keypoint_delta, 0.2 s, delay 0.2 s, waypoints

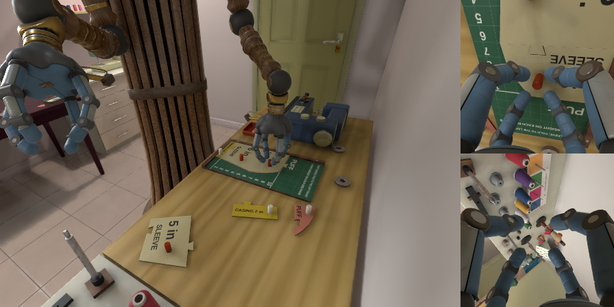R -318 182 349, 24 67 -70, -1 -72 -69, 60, tips 0 -40 179, 39 0 179, 0 39 179, -39 0 179. L 131 507 735, -8 98 -16, -27 13 95, 37, tips 0 29 179, 28 0 179, 0 -28 178, -28 0 178. Base. Camera 557, -3 55 84, 100 5 0

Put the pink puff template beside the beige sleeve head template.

R498500500502503504503496498t500500500i500500500m500500500r500500500 L498480503499500497511497491t500502500i503500500m500497500r497500501 B500500500
